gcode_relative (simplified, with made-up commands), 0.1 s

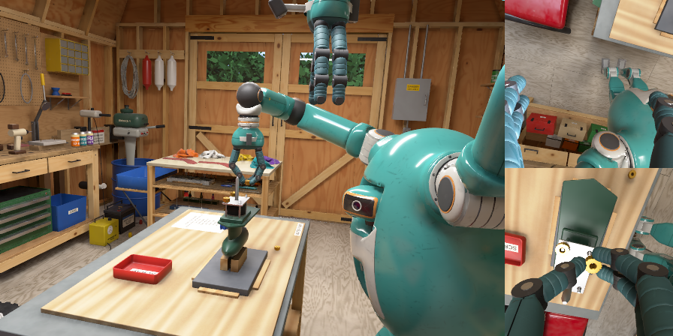R 428 -159 275, -1 0 -100, -99 -12 1, 7, tips 0 -11 146, 12 12 146, -12 15 147. L 305 317 505, 0 0 -100, 0 -100 0, 126, tips 0 75 145, 12 -74 147, -12 -74 147. Base. Camera 384 862 485, 3 -98 -17, -100 -4 5

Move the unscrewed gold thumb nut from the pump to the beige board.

T1 G91 G1 X-4.2 Y-19.4 Z-9.8 A0.1 B-0.1 C-1.2 S0.0
